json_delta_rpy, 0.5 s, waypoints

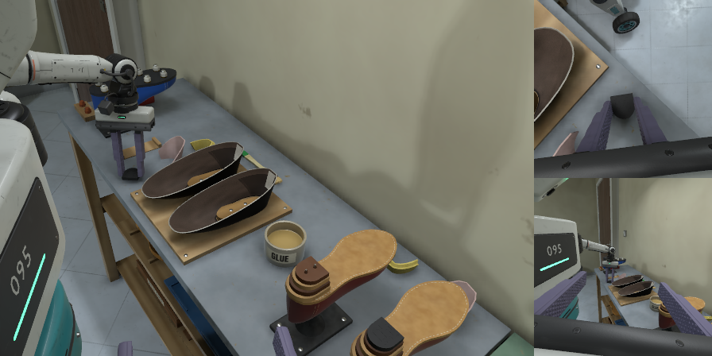R 315 -71 1153, -12 99 -7, 99 11 -13, 128. L 118 654 824, -2 -18 -98, -99 15 0, 39. Camera 327 -296 1522, 12 78 -61, 99 -12 4

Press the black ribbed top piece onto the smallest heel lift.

{"right": {"position": {"x": -0.1, "y": -0.2, "z": 0.0}}, "left": {"position": {"x": 31.7, "y": -9.2, "z": 97.3}, "rotation": {"roll": -0.1, "pitch": 0.0, "yaw": 0.9}, "grip": 0.01}}
